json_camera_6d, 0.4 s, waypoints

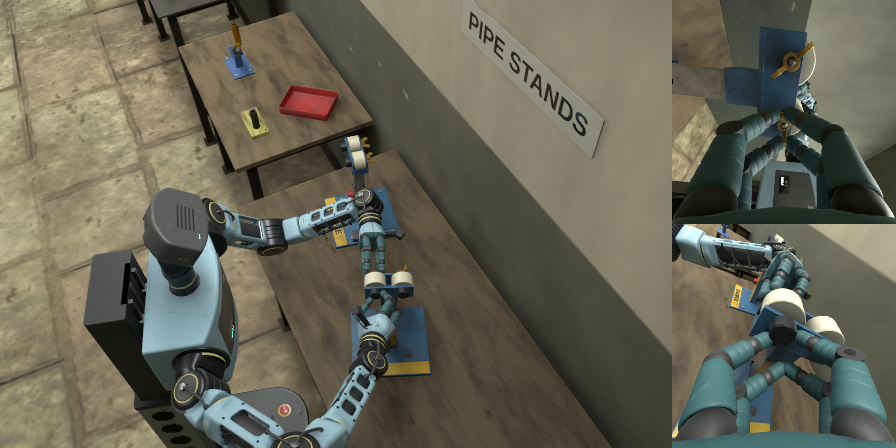R 111 192 1555, 19 -54 82, 80 -40 -44, 19, tips 17 -19 130, 19 17 130, -19 5 126, -19 -5 125. L 96 114 1602, 3 77 -63, 5 -63 -77, 0, tips 19 5 131, 19 -8 131, -19 -6 129, -19 8 130. Base. Camera 2375, -8 -63 -77
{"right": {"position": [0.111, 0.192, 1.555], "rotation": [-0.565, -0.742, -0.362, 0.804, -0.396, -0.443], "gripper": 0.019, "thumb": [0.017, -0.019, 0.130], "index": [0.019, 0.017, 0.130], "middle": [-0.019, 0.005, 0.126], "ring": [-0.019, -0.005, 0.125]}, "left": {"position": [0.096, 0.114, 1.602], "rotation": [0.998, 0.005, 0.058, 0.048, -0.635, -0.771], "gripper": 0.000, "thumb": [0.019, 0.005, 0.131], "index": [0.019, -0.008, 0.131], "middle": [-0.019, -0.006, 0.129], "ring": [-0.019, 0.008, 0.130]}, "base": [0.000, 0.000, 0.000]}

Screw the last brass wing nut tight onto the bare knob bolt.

{"right": {"position": [0.109, 0.191, 1.554], "rotation": [-0.564, -0.741, -0.365, 0.806, -0.399, -0.437], "gripper": 0.000, "thumb": [0.018, 0.012, 0.114], "index": [0.018, -0.024, 0.103], "middle": [-0.019, -0.021, 0.105], "ring": [-0.019, 0.021, 0.105]}, "left": {"position": [0.096, 0.115, 1.602], "rotation": [0.964, -0.191, -0.184, -0.263, -0.605, -0.751], "gripper": 0.000, "thumb": [0.019, -0.020, 0.115], "index": [0.019, 0.033, 0.099], "middle": [-0.019, 0.031, 0.096], "ring": [-0.019, -0.032, 0.094]}, "base": [0.000, 0.000, 0.001]}
